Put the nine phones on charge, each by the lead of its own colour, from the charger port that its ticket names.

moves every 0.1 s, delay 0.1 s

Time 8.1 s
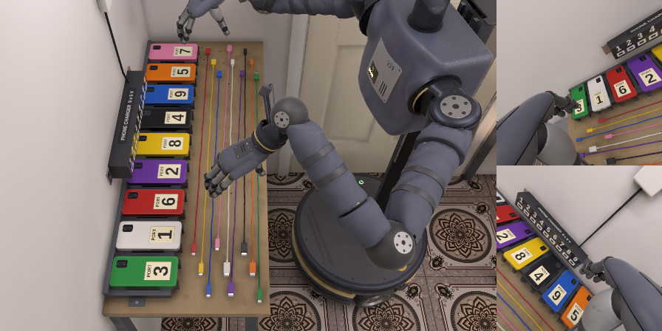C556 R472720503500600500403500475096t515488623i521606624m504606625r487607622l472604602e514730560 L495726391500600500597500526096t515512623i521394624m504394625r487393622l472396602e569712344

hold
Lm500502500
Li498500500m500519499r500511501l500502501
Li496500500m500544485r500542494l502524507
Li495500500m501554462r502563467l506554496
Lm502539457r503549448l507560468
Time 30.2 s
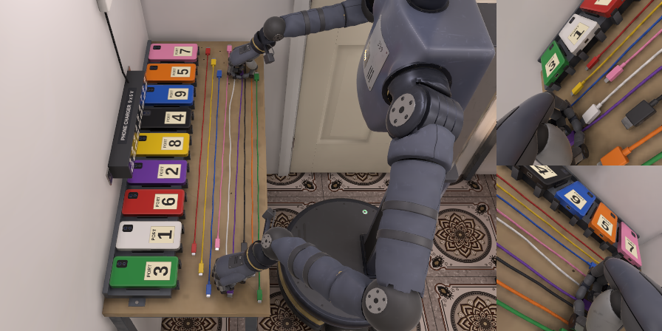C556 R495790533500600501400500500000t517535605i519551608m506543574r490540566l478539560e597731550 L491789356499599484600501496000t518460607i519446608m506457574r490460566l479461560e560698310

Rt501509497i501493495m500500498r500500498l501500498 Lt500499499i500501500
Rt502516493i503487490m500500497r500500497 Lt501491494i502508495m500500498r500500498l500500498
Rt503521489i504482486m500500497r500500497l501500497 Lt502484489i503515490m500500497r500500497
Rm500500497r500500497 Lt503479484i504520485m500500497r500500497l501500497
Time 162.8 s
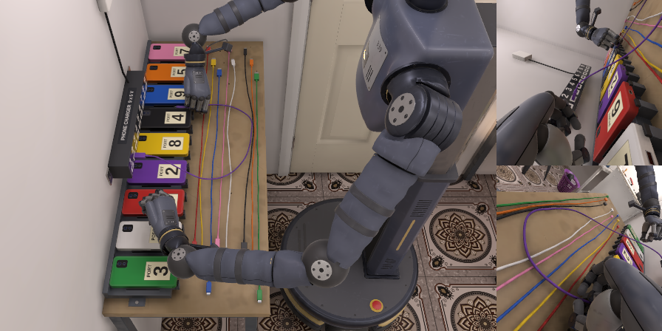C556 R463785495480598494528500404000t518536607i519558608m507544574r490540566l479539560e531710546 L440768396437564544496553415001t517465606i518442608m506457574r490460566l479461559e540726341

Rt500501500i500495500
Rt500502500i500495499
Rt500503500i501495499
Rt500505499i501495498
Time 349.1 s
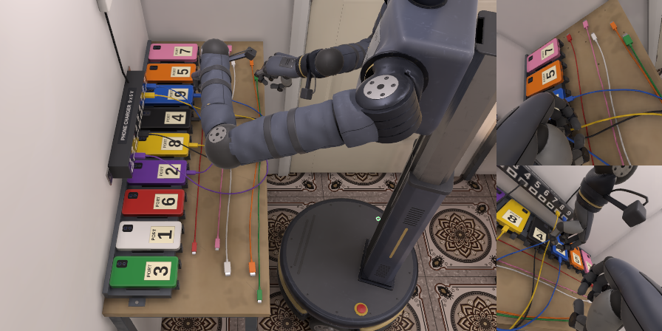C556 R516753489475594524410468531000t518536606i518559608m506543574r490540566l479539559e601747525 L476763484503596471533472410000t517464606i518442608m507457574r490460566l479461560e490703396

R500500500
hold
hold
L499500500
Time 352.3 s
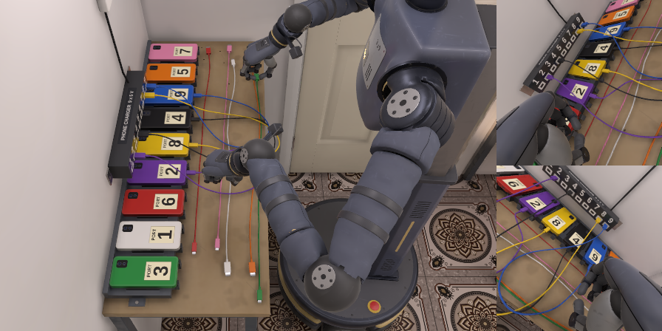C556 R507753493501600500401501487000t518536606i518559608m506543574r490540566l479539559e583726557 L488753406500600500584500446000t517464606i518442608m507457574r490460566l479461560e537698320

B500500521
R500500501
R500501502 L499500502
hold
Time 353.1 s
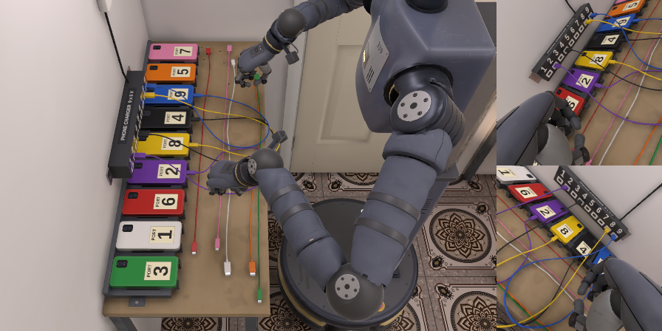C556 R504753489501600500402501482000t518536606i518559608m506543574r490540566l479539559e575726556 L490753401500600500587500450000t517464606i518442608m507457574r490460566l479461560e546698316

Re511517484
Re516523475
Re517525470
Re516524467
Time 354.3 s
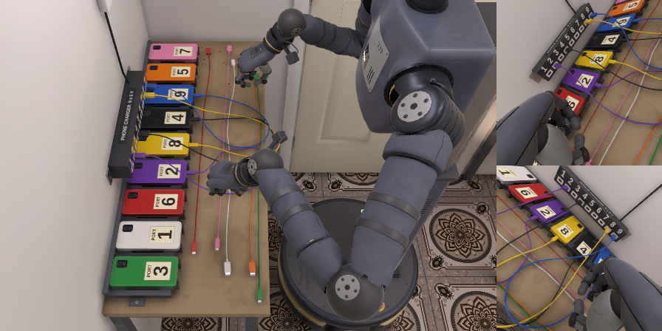C556 R504753488501600500402501482000t518536606i518559608m506543574r490540566l479539559e588746525 L490753401500600500587500450000t517464606i518442608m507457574r490460566l479461560e546698316

R494501507502495502500 L496501497498505503500
R490502512503490503500 L493502495497509505500
R487502517504487505500 L490503493497512506500
R484502519504485506500e499488524 L488504493496514507500
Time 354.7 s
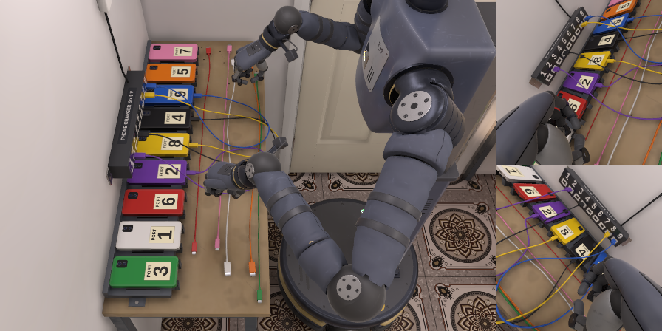C556 R501754493497600504404498471001t518535606i518559608m506543574r490540566l479539559e588744530 L487754399494600497581503442001t517465606i518441608m507456574r490460566l479461560e546697315

R483503521504484506500e498487524 L488505492495514508500
R483504521505484506500 L489507492495515508500
R484505521505484506500 L490511491495515507500
R484507521505484506500 L491514491496515508500
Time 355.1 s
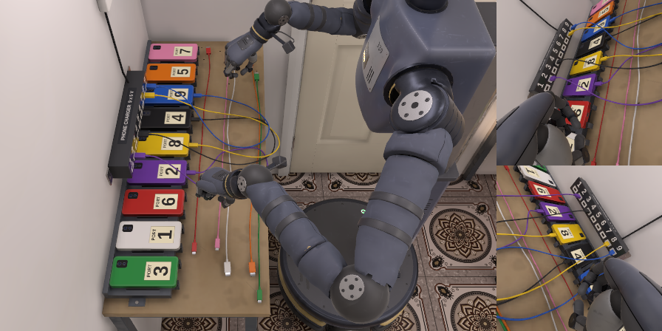C556 R493755502487599509414493449001t517535606i518559608m506543574r490540566l479539559e587738541 L481756395482598492566506425001t517465606i518441608m507456574r490460566l479461560e547695314

R485510521505484506500 L492515492496515508500
R485512521505484506500 L493516492495514508500
R485513521505484506500 L492516491495514508500
R484513521505484506500 L492517491495515507500
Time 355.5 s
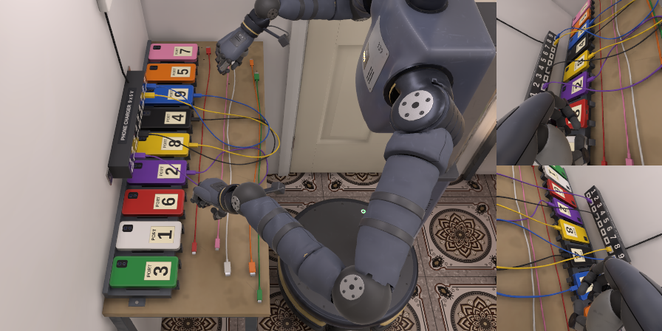C556 R486760511475596512431491429001t517535606i518559608m506543574r490540566l479539559e585730551 L477763392468594491546507412001t517465606i518441608m507456574r490460566l479461560e548694313

R484513521505484506500 L491517491495515507500
R484513522504484507500 L488517492496515508500
R486513521504485506500 L486518492496515508500
R488510517504487505500 L487515493496512506500
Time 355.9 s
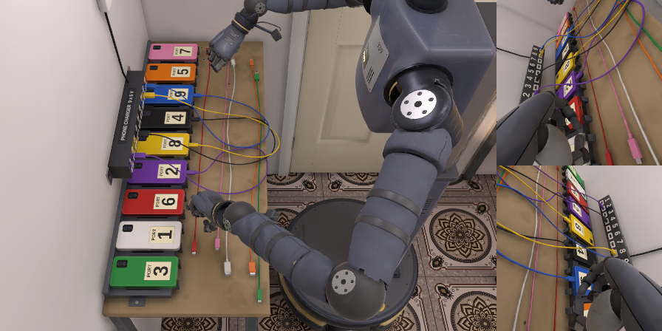C556 R479766521464593511451491414001t517535606i518559608m506543574r490540566l479539559e582724558 L472771388456589493524505403001t517465606i518441608m507456574r490460566l479461560e545692314

R490508513504490504500 L488511495497508504500e481487507
R492507511503491504500 L489510496498507504500e481487508
R492508511503491503500 L489509495498507504500e484491508
R487511516504488504500 L490509495497506503500e492501506
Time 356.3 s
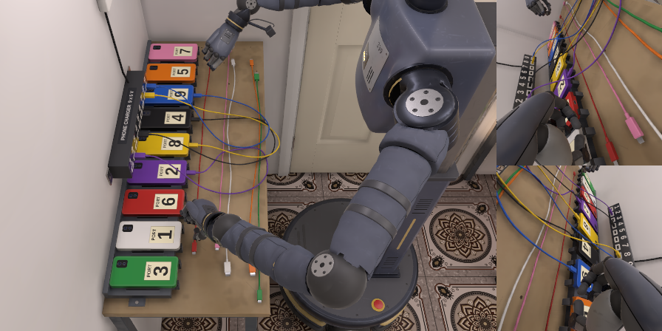C556 R474769527457590509465493406001t517535606i518559608m506543574r490540566l479539559e578722560 L466776386449586496511502401001t517465606i518441608m507456574r490460566l479461560e537687317

R483515519504485505500 L491507496498505503500e500509503
R481516520505485506500
R482515519505486505500 L499501499
R487511514504489504500 L500500500
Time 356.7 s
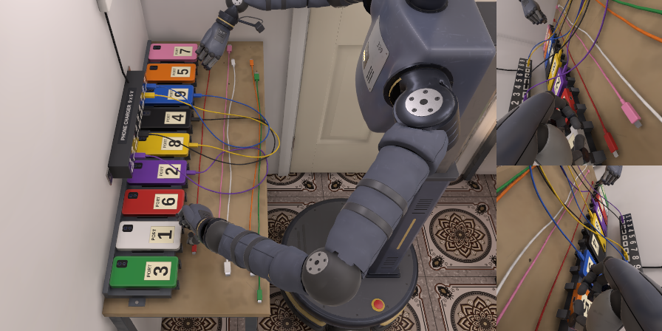C556 R466775535449586505486498401001t517535606i518559608m506543574r490540566l479539559e570723558 L463778384446584497505500400001t517465606i518441608m507456574r490460566l479461560e535689319

R492507509502493503500
R497503504
hold
hold
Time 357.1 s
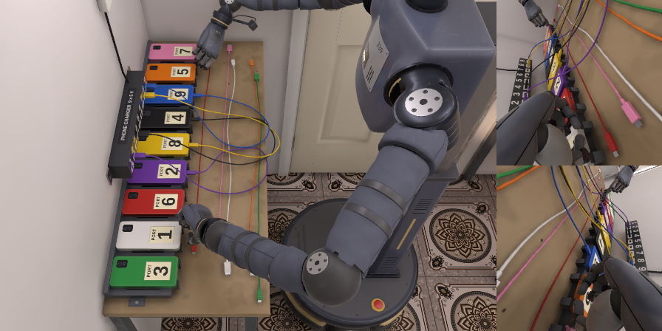C556 R463778538446584502495499400001t517535606i518559608m506543574r490540566l479539559e564724555 L463778384446584497505500400001t517465606i518441608m507456574r490460566l479461560e536689319

hold
hold
Le503504499
Le507509498
Le509512498
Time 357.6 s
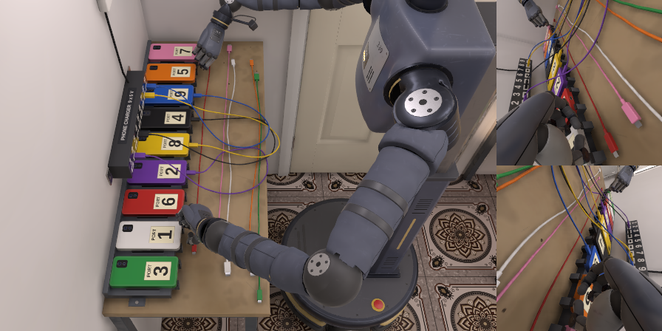C556 R463778538446584502495500400001t518535606i518559608m506543574r490540566l479539559e564724555 L463778384446584497505500400001t517465606i518441608m507456574r490460566l479461560e536690319

Le508512499
R500500500
hold
hold
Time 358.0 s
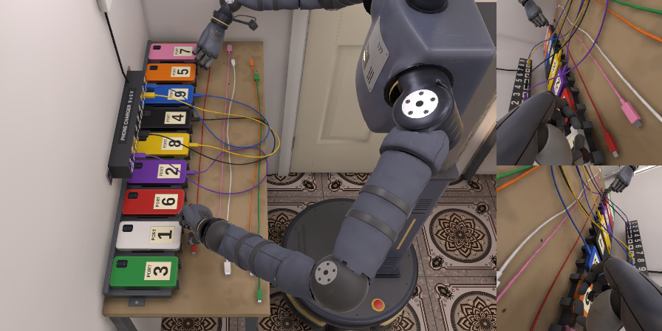C556 R463778538446584503495500400001t517535606i518559608m506543574r490540566l479539559e564724555 L463778384446584497505500400001t517465606i518441608m507456574r490460566l479461560e539694318

hold
Re500503497
Re500511489
Re499517482
Re498519478
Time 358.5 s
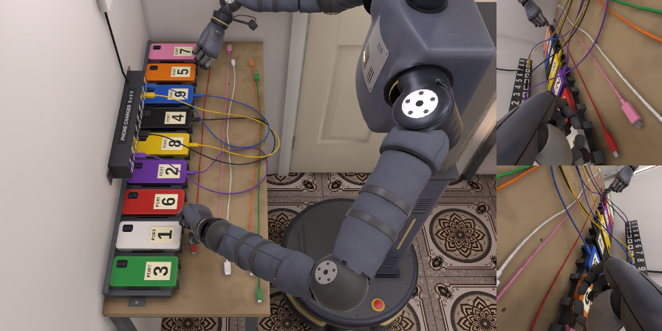C556 R463778538446584502495500400001t518535606i518559608m506543574r490540566l479539559e564726553 L463778384446584497505500400001t517465606i518441608m507456574r490460566l479461560e539694318

R500500500501500500500e497518477
Re495517476
Re494515476
R500500500
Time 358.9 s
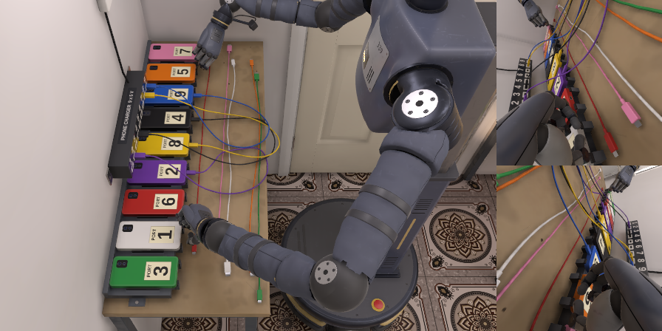C556 R463778538445584503495500400001t518535606i518559608m506543574r490540566l479539559e563734543 L463778384446584497505500400001t517465606i518441608m507456574r490460566l479461560e539694318

R500500500
hold
hold
R501506500 L499506499
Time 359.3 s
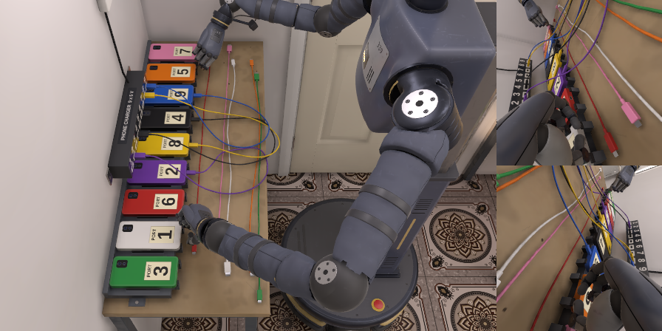C556 R463778538446584503495500400001t517535606i518559608m506543574r490540566l479539559e562736540 L463778384446584497505500400001t517465606i518441608m507456574r490460566l479461560e539694318

R502513499 L498512498
R502518499 L497517498
R502520499 L497519498
R501517500 L498516499
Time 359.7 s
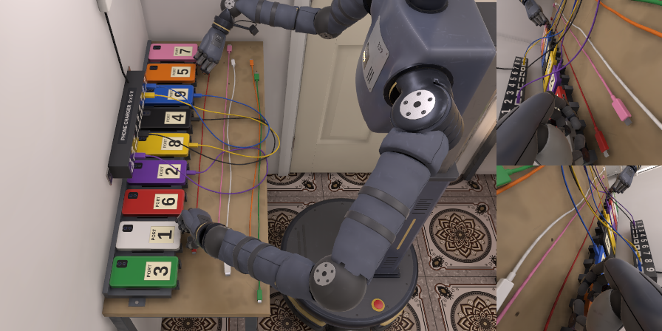C556 R464784538445584503495500400001t517535606i518559608m506543574r490540566l479539559e562737539 L462784384446584497505500400001t517465606i518441608m507456574r490460566l479461560e539698320

R501512500 L499511500
R506506500 L503507499
R512503500 L507504500
R517501500 L511502500
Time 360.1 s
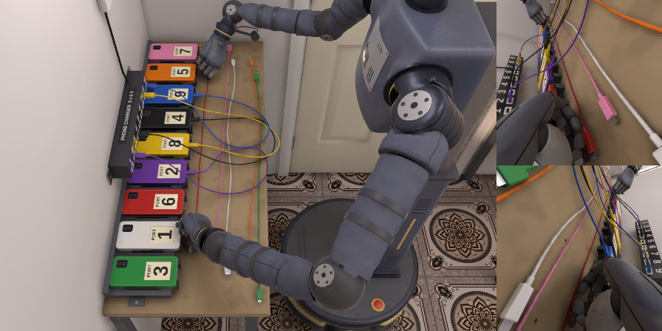C556 R465789538445584503495500400001t517535606i518559608m506543574r490540566l479539559e563738538 L463788383446584497505500400001t517465606i518441608m507456574r490460566l479461560e540703322

R519501500i500501500 L512501500
R520501500e519505498 L512501499
R519500501 L512500500
R517498500 L511498500
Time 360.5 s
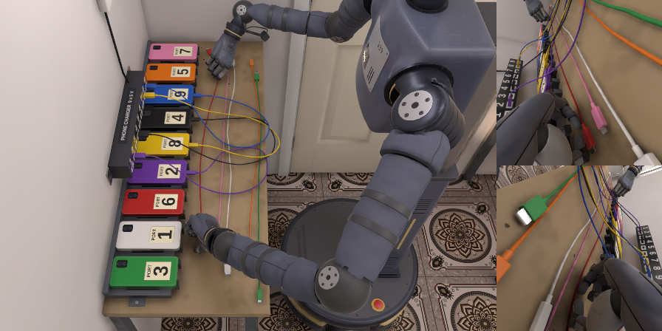C556 R474789538445584503495500400001t517535606i518559607m506543574r490540566l479539559e571739538 L467788383446584497505500400001t517465606i518441608m507456574r490460566l479461560e542701320

R514495500 L508495500
R508488500500501499500 L504488500500498499500
R502482502500503499500 L501483499501496499500
R498484504499505498500 L499485499503493498500
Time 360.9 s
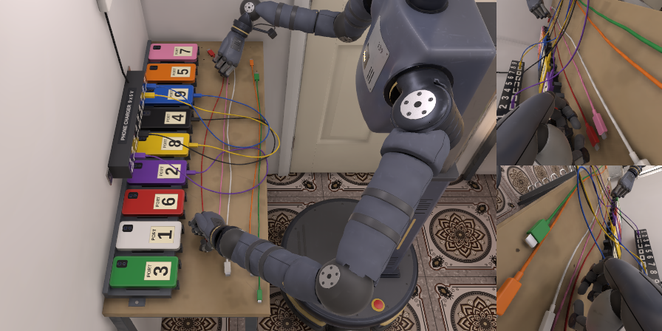C556 R479785538446584504494501400001t517535606i518559608m506543574r490540566l479539559e577740538 L470785383446584496507500400001t517465606i518441608m507456574r490460566l479461560e542697318

R497489505498507497500 L501491500504490496500
R496491506498508497500 L502494500504487495500
R497491507498509496500 L501494498504484495500
R497491507498510496500 L501493497505483496500
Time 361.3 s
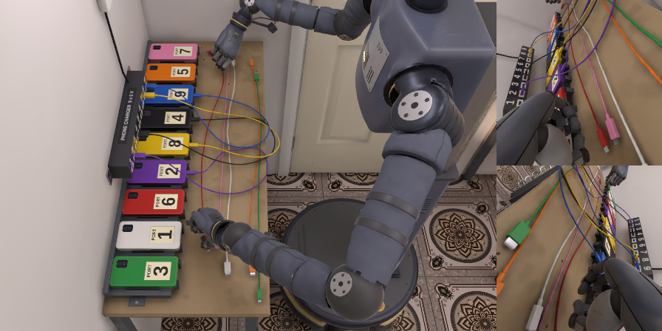C556 R478780541450587507483499402001t517535606i518559608m506543574r490540566l479539559e577739540 L471781383452588493524505403001t517465606i518441608m507456574r490460566l479461560e546698316

R496491507497511496500 L501493497505483496500
R496491508497511496500 L501493498505484495500
R497491508498510496500 L501493498505484495500
R497491508498510496500 L501493498505483495500
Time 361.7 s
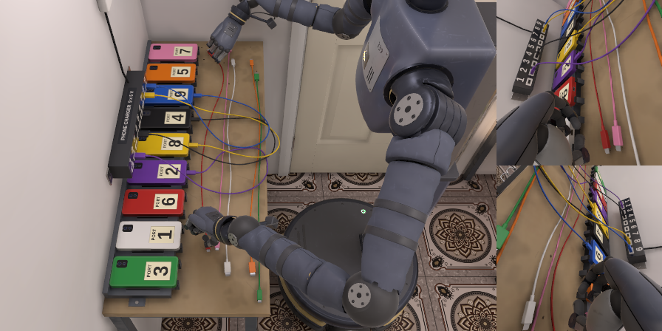C556 R476776544458590511467496406001t517535606i518559608m506543574r490540566l479539559e576739540 L472778382461591489548509413001t517465606i518441608m507456574r490460566l479461560e554705315

R497491507497510496500 L501493498505483496500
R497491507498510496500 L501494498505484496500
R496492508498510496500 L501496497505484495500
R496495508498510496500 L501498498505484495500
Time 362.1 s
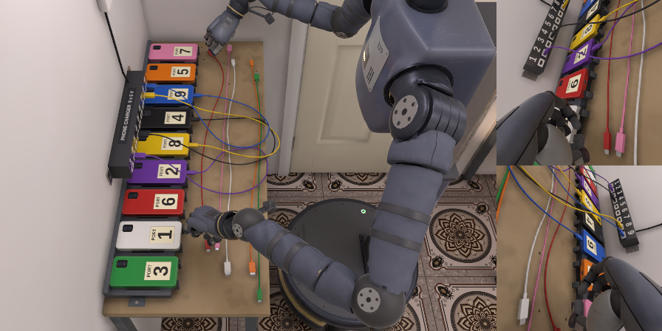C556 R475772548465593514453496412001t517535606i518559608m506543574r490540566l479539559e575738541 L473775380471595487569511428001t517465606i518441608m507456574r490460566l479461560e558709316

R496498508497510496500 L501500498505483495500
R496499508497511496500 L501501498505483495500
R496499508498511496500 L501501497505484495500
R496500507498510496500 L501502497505484496500
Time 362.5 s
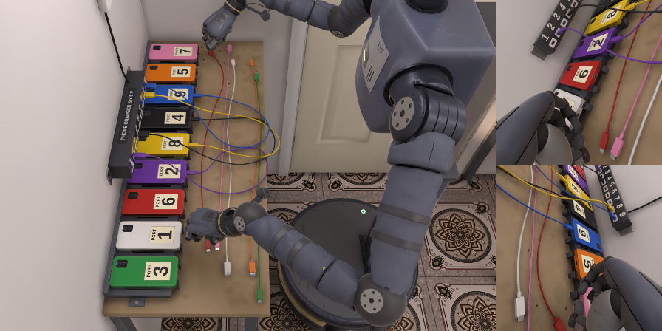C556 R474772551474595515439495421001t517535606i518559608m506543574r490540566l479539559e572738541 L473775379482598489585510449001t517465606i518441608m507456574r490460566l479461560e560714318

R496500507498510496500e492501497 L501502497505484496500
R496499508498510496500 L501502498505484495500
R496499508498510496500 L500502497505484495500
R497500508498510495500 L501503497505484495500
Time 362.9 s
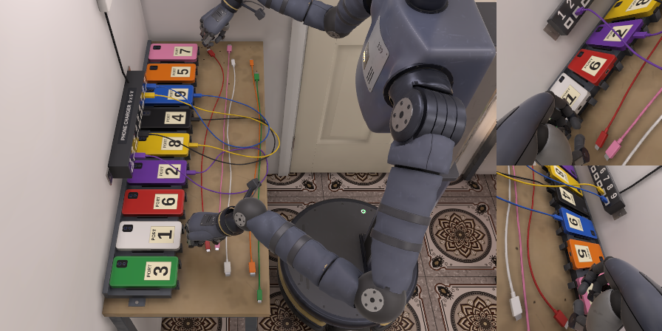C556 R472771555482597515427497432001t517535606i518559608m506543574r490540566l479539559e569738541 L474776378491599493596507472001t517465606i518441608m507456574r490460566l479461560e562718321

R496499508497510496500 L501502497504484495500
R496499507498509497500 L500501497504486496500e498505505
R498500505499507497500 L501502498503489497500
R499500503499505498500 L501501499502493498500
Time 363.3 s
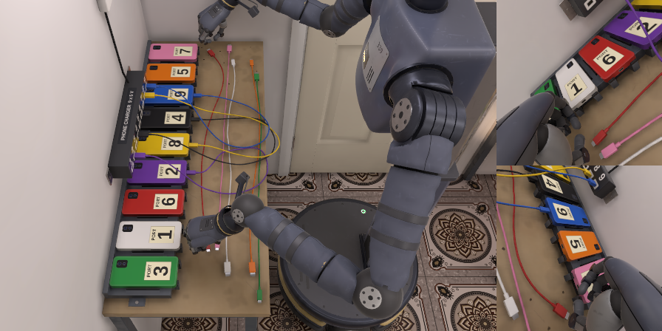C556 R471771558490599514418500443001t517535606i518559608m506543574r490540566l479539559e566737541 L475777377498600499600502495001t517465606i518441608m507456574r490460566l479461560e562722324

L500500500501497499500
hold
hold
R500505500 L500503504500498500500
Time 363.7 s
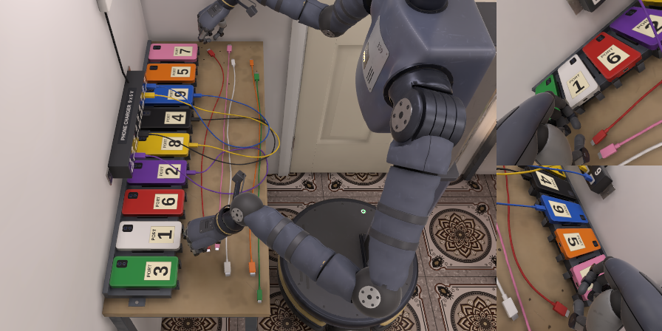C556 R471771558492599513416500446001t517535606i518559608m506543574r490540566l479539559e566737541 L475777377500600500600500500001t517465606i518441608m507456574r490460566l479461560e562722325

R501512499 L500507508500496500500
R501520499 L500511512500494500500
R501525499 L500514515500492500500
R502524499 L500516515499492500500
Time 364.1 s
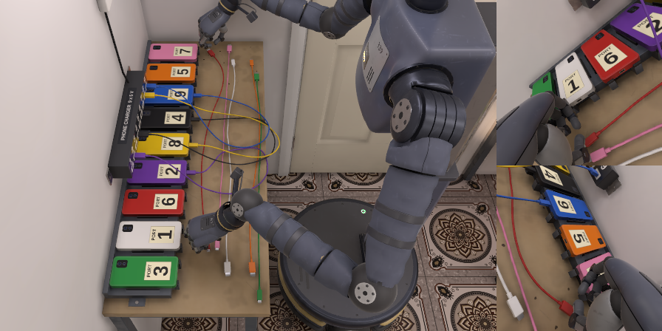C556 R471778558492599513416500445001t517535606i518559608m506543574r490540566l479539559e566738539 L475781381500600501600500507001t517465606i518441608m507456574r490460566l479461560e561726329

R502520499500499500500 L500515513499493500500
R501513499 L500513507500495500500
R500506500 L500511502
R500503500 L500507498
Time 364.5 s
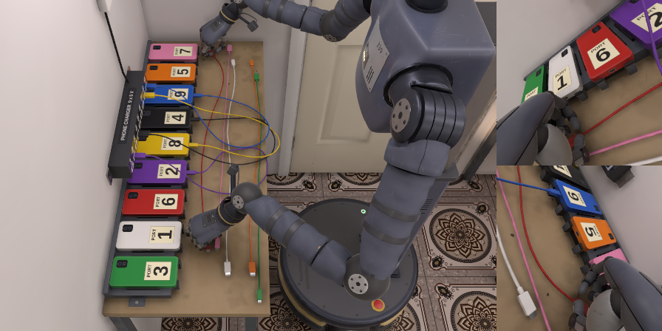C556 R472785558492599513417500445001t517535606i518559608m506543574r490540566l479539559e567739538 L474787385500600500599500516001t517465606i518441608m507456574r490460566l479461560e561732336

R500503499 L501503497
hold
R500501500
R500501501 L500500500
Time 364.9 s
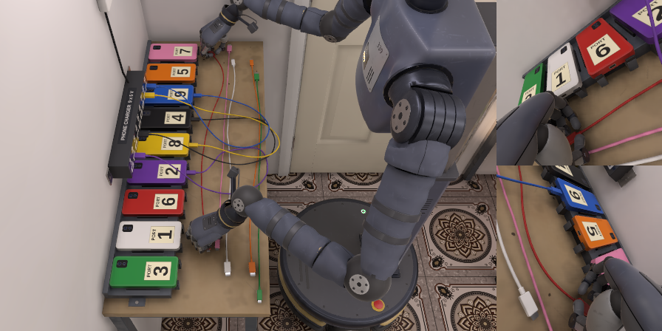C556 R472786558491599513417500445001t517535606i518559608m506543574r490540566l479539559e567739537 L475789385500600500599500516001t517465606i518441608m507456574r490460566l479461560e561733336

R500502500
R500504500 L500501500
R500506500 L500502500
R500506500 L500503500
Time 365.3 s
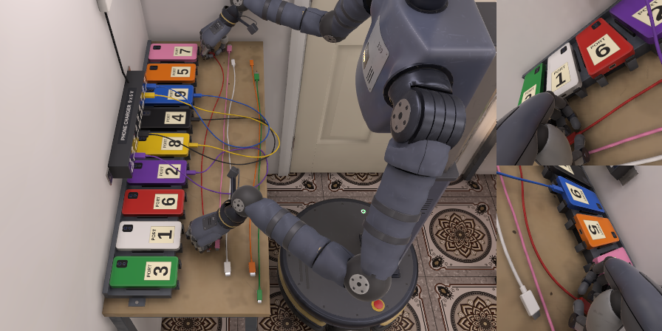C556 R472788558492599513417500445001t517535606i518559608m506543574r490540566l479539559e566739537 L475789385500600500599500516001t517465606i518441608m507456574r490460566l479461560e561733336

R500506500 L500504500
R500505500 L500504500
R500503500
Ri500500501
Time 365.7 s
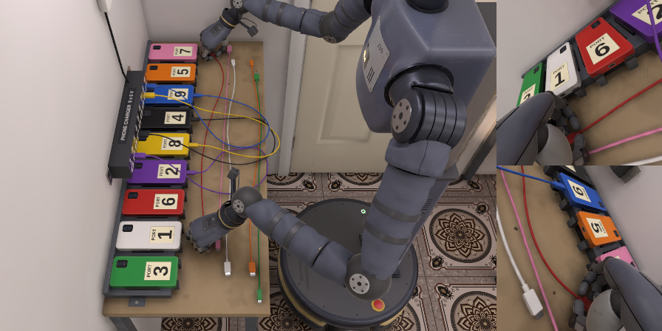C556 R472790558491599513417500445001t517535606i518559607m506543574r490540566l479539559e566739537 L474790385499600500599500516001t517465606i518441607m507456574r490460566l479461560e561733337

Lt501500501
Rt500504500i500496501 Lt500496501i500504501
hold
Ri500496501 L501504500t500496500i500505501
Rt500502500i500496500 Lt500497500i500505500
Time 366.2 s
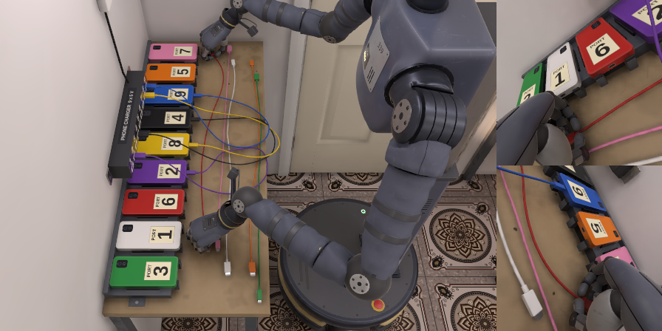C556 R471790558491599513417500445000t518538606i519557607m506543574r490540566l479539559e566739537 L474790385499600500599501516000t517462607i519444608m507456574r490460566l479461560e561733337

Rt500502500i501496500 Lt500497500
Rt500503500i501496500 Lt500496500i501505500
Rt500504500i500496500 Li501505499
Rt500504500i500496500 Lt500499499i500501499
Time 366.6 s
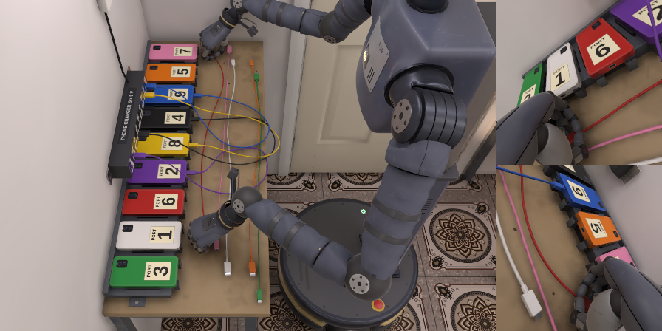C556 R471790558491599513417500445000t518540606i519554608m506543574r490540566l479539559e566739537 L474789385499600500599501516000t517461607i519446608m507456574r490460566l479461560e561733337

Rt500500499i500499499 Lt501491494i501509494m500500499r500500499l500500499
Rt502509494i502492495m500500498r500500498l500500499 Lt502483488i503516489m500500497r500500497l500500497
Rt503516489i504485490m500500497r500500497l500500498 Lt504478484i505520485l501500497
Rt503521485i504480486m500500497r500500497l501500497 Lt503479485m500500497r500500497
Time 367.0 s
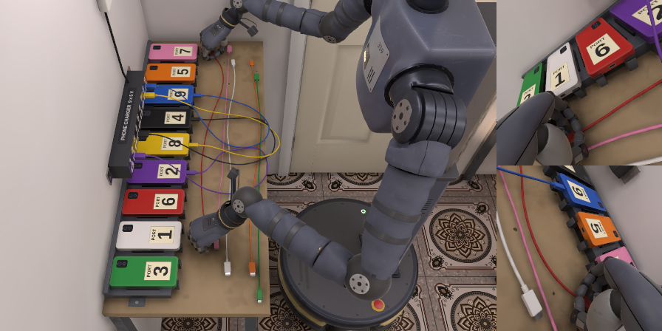C556 R471790558491599513417500445000t518540606i519554608m506543574r490540566l479539559e566739537 L474790385499600500599501516000t518460606i519447607m507456572r490460565l478461558e561733337

Rm500500497r500500497 Lm500500497r500500497l501499498
Rm500500497r500500497l501501497 Li505519486m500500497l500500498
R501502500m500500497r500500497 L501502500m500500497r500500497l500500498
R501499500m500500497r500500497l500500498 L501499500m500500497l500500498
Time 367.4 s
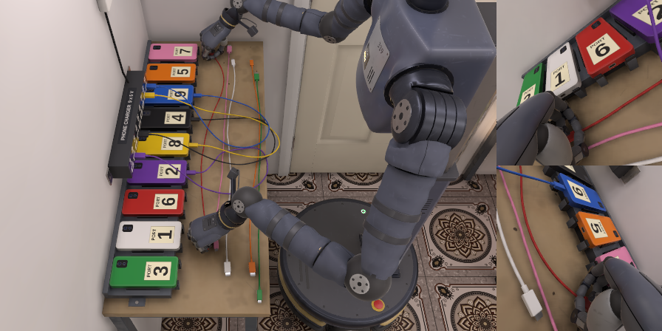C556 R471790558491599513417500445000t517541606i519553607m506543570r490540562l479539556e566739537 L474790385499600500599501516000t518459606i519447607m507456568r491460561l479460555e561733337

R501494500m500500497r500501497l500500498 L501494500m500500497r500500497l500499498
R501488500m500500497l500500498 L500488501m500500497l500499498
R501487500t503517488i504484489m500500497r500501498l500501498 L500487501r499499498l500499498
R500489499t502513492i502488492m500500497r500501498l500501498e499500499 L500489500m500499498
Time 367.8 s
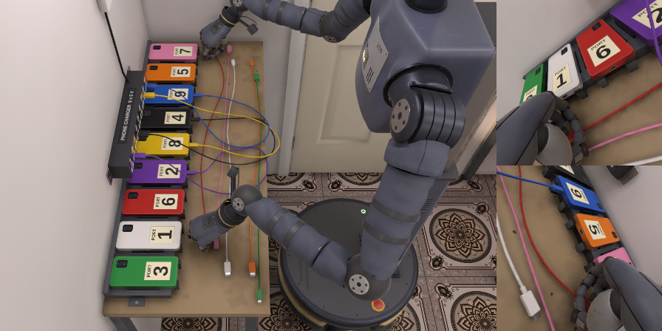C556 R472787558491599513417500445000t517541606i519553608m506543566r490540558l479540553e567739537 L475787385500600500599500516000t518459606i519447607m507456565r491460558l479459553e561733336

R500494499t502510494i502491494m500501498 L500493500l500499499
Rr499501499l500501499 Lr500498499
R500500500m500502499r499501499
Rr500502499l500501500
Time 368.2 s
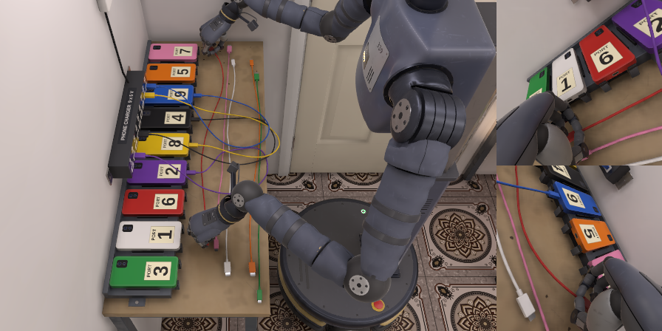C556 R472784557491599513417500445000t517540607i519553608m506544563r490541556l478541551e567739537 L475784385500600500599500516000t518459606i519447607m507455563r490459557l478458551e561732336

hold
Rr500501500
hold
hold
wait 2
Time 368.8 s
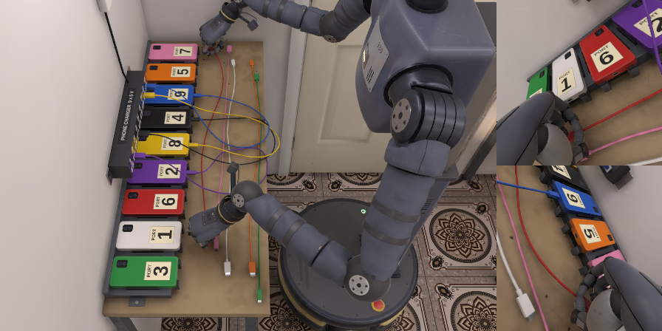C556 R472784557491599513417500445000t517540607i519553608m506546562r490543556l478542551e567739537 L475784385500600500599500516000t518459606i519447607m507455563r490457556l478458551e561732336

hold
hold
hold
hold
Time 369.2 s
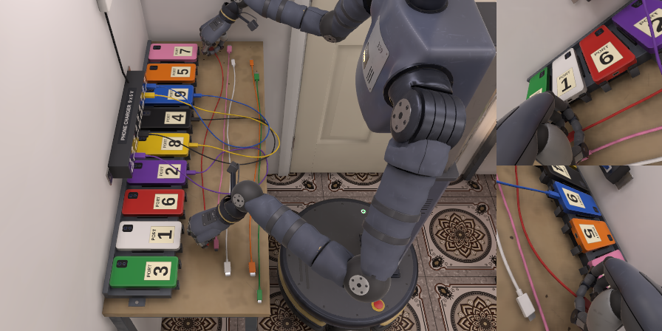C556 R472784557491599513417500445000t517540607i519553608m506546562r490543556l478542551e567739537 L475784385500600500599500516000t518459606i519447607m507455563r490457556l478458551e561732336

hold
hold
hold
hold
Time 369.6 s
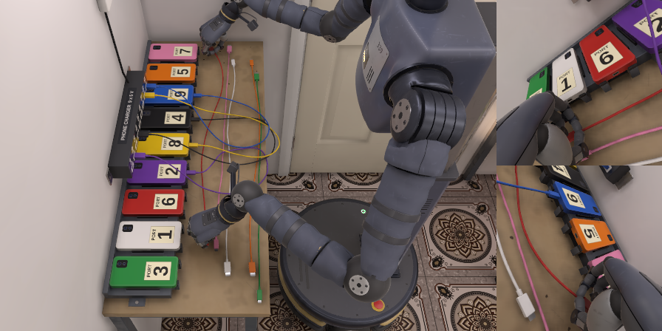C556 R472784557491599513417500445000t517540607i519553608m506546562r490543556l478542551e567739537 L475784385500600500599500516000t518459606i519447607m507455563r490457556l478458551e561732336

hold
hold
hold
hold
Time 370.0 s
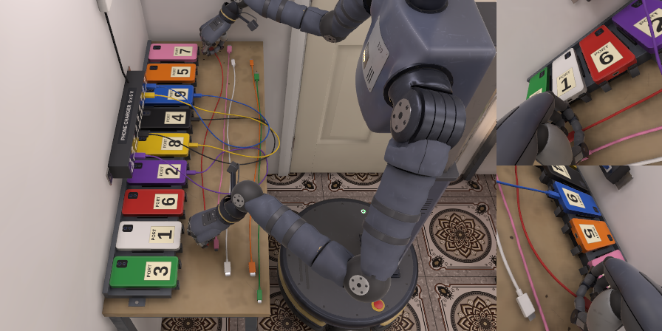C556 R472784557491599513417500445000t517540607i519553608m506546562r490543556l478542551e567739537 L475784385500600500599500516000t518459606i519447607m507455563r490457556l478458551e561732336

Re503497506
R500499500e507492516
Re509488522
Re508485523
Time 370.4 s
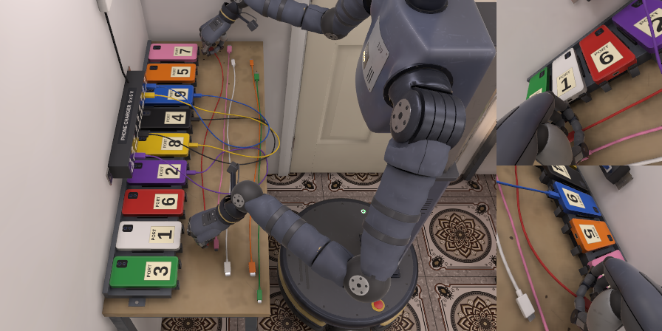C556 R472784557492599513417500445000t517540607i519553608m506546562r490543556l478542551e568737541 L475784385500600500599500516000t518459606i519447607m507455563r490457556l478458551e561732336

R500500500e506487518
hold
hold
hold
